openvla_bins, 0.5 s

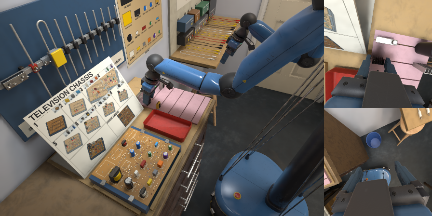R 371 -288 1133, -18 57 80, 64 -55 53, 94. L -69 -48 998, -18 62 76, 47 -62 62, 42. Base. Camera 707, -4 -72 -69

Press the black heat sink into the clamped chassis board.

128 128 128 128 128 128 255 129 131 130 128 128 128 4 128 128 128
